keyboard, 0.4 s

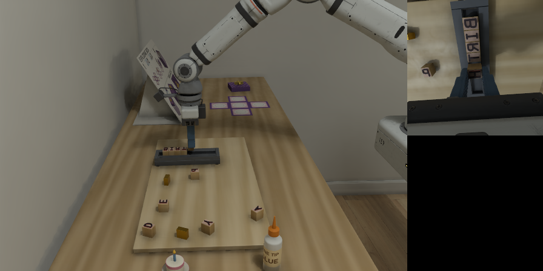R -48 463 1017, 0 100 0, -3 0 100, 23. Base. Camera 543, -1 40 92, 100 2 0

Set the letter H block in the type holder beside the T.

> f9 x10
